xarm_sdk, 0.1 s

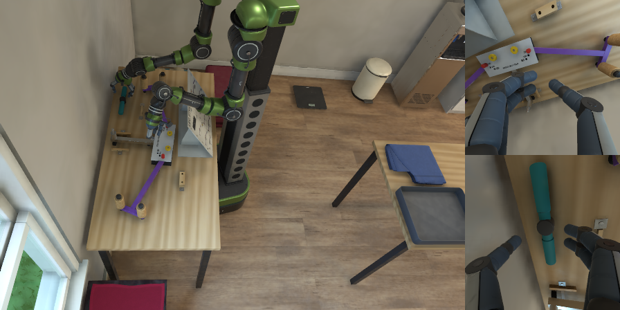R 529 -276 881, 15 -6 -99, -93 32 -16, 65, tips 0 -41 146, 12 40 147, -12 40 146. L 445 229 1099, 0 -1 -100, 67 74 -1, 18, tips 0 18 145, 12 -17 146, -12 -17 147. Base. Camera 625 1260 2446, -30 -51 -81, -94 32 15
right.set_servo_cartesian([529.4, -276.5, 881.5, -170.6, -0.2, -108.9])
right.set_gripper_position(437)
right.move_thumb(0.0, -41.4, 145.5)
right.move_index(11.5, 40.4, 146.6)
right.move_middle(-11.5, 40.5, 146.4)
left.set_servo_cartesian([444.6, 229.1, 1098.7, -179.7, 0.4, 138.1])
left.set_gripper_position(121)
left.move_thumb(0.0, 18.3, 145.5)
left.move_index(11.5, -16.6, 146.5)
left.move_middle(-11.5, -16.8, 146.7)
base.move(0.0, 0.0, 0.0)

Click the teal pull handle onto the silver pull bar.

right.set_servo_cartesian([533.4, -277.1, 874.9, -169.9, -0.1, -106.0])
right.set_gripper_position(440)
right.move_thumb(0.0, -41.7, 145.5)
right.move_index(11.5, 40.0, 146.5)
right.move_middle(-11.5, 40.2, 146.1)
left.set_servo_cartesian([444.7, 229.2, 1098.5, -179.7, 0.3, 138.1])
left.set_gripper_position(122)
left.move_thumb(0.0, 18.4, 145.5)
left.move_index(11.5, -16.7, 146.4)
left.move_middle(-11.5, -17.0, 146.4)
base.move(0.0, 0.1, 0.0)
